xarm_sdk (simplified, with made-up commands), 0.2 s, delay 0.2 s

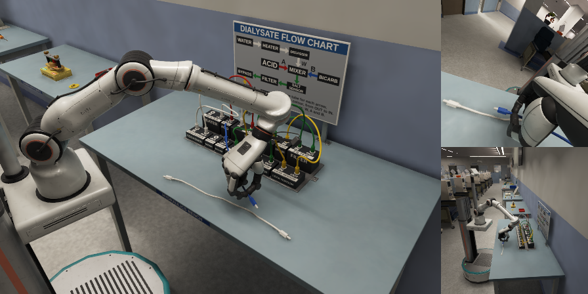R 516 -380 58, 0 -6 -100, -100 9 0, 0, tips 24 55 154, 27 73 156, 10 62 93, -14 57 84, -30 58 76. Base. Camera 0 -1036 836, 45 68 -57, 82 -58 -5
arm.set_servo_cartesian([516.0, -379.7, 58.2, -179.9, -3.2, -95.4])
arm.set_gripper_position(0)
arm.move_thumb(24.3, 55.5, 154.2)
arm.move_index(26.7, 72.8, 156.4)
arm.move_middle(9.5, 61.8, 93.5)
arm.move_ring(-13.8, 57.4, 83.8)
arm.move_little(-30.1, 57.7, 75.5)
base.move(0.0, 0.0, 0.0)

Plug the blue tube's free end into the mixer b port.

arm.set_servo_cartesian([525.3, -358.9, 97.3, -185.4, -2.0, -83.3])
arm.move_thumb(26.9, 73.2, 145.1)
arm.move_index(30.6, 55.9, 145.8)
arm.move_middle(9.5, 63.4, 90.0)
arm.move_ring(-14.1, 59.7, 80.0)
arm.move_little(-30.2, 58.9, 72.6)
base.move(0.1, 0.1, 0.0)
